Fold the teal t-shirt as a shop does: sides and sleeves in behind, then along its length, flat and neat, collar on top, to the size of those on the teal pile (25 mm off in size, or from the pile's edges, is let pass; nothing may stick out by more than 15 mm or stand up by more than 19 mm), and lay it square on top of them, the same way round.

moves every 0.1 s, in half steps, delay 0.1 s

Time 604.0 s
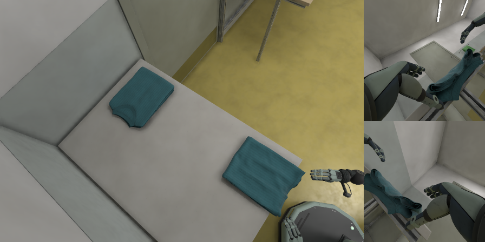C568 R629781277409542505458409502080t512491604i518587605m503587605r489588602e718742298 L590782227474538589511592463081t512508604i518413605m504413605r489412602e589745137

R506518494500500520500e501550456 L507514498518500504500e549550498
R504516493502502518500e503548453 L506514497517498505500e550546500
R504514493502502518500e507548449 L506512497517498505500e551544505
R506512494502500518500e507544449 L506510497516500504500e550538506
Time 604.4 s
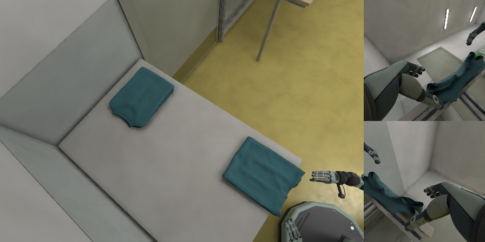C568 R629785275404526505474404502080t512491604i518587605m503587605r489588602e719754288 L591786227472524593507597477081t512508604i518413605m504413605r489412602e600756137

R504510496500500517500e505540446 L507510498514498505500e550536509
R504510496500504514500e502538446 L507508498513496504500e550534512
R504508493500506514500e499534446 L507506498511494503500e548530513
R504506490499508513500e496532443 L508506500511492503500
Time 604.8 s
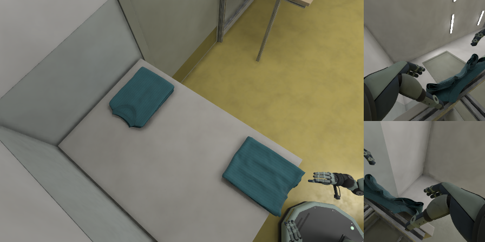C568 R630787274401514507486401501080t512491604i518587605m503587605r489588602e720763277 L592788226471513595504599488081t512508604i518413605m504413605r489412602e611763138

R501506490499510513500e495530442 L508504500511490503500
R503506491500510511500e490526444 L508502500510490501500
R503504494500508506500e494518463 L506502500507494501500
R501500496500504503500 L503502500
